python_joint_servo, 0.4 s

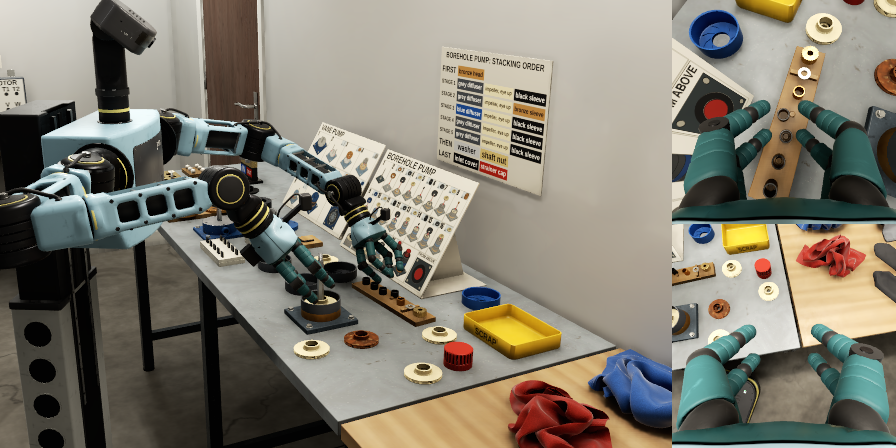R joints 83 96 -75 127 -94 57 -76, 476 -330 240, 60 22 -77, 34 -94 0, 56, tips 19 -36 131, 19 36 131, -19 36 131, -19 -36 131. L joints 77 49 -95 90 -101 35 -86, 611 158 70, 49 -42 -76, -64 -77 0, 28, tips 19 22 131, 19 -22 131, -19 -22 131, -19 22 131. Torso joints 701. Base. Camera 572 -1493 708, -5 95 -30, 100 5 0
right.servo_j([1.442, 1.681, -1.307, 2.225, -1.633, 0.987, -1.325])
right.gripper.move(0.056)
right.move_thumb(0.019, -0.036, 0.131)
right.move_index(0.019, 0.036, 0.131)
right.move_middle(-0.019, 0.036, 0.131)
right.move_ring(-0.019, -0.036, 0.131)
left.servo_j([1.337, 0.861, -1.653, 1.569, -1.769, 0.609, -1.506])
left.gripper.move(0.028)
left.move_thumb(0.019, 0.022, 0.131)
left.move_index(0.019, -0.022, 0.131)
left.move_middle(-0.019, -0.022, 0.131)
left.move_ring(-0.019, 0.022, 0.131)
torso.move(0.701)
base.move(0.000, 0.000, 0.000)

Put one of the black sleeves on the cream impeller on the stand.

right.gripper.move(0.057)
right.move_thumb(0.019, -0.037, 0.131)
right.move_index(0.019, 0.037, 0.131)
right.move_middle(-0.019, 0.037, 0.131)
left.servo_j([1.314, 0.849, -1.660, 1.551, -1.778, 0.584, -1.512])
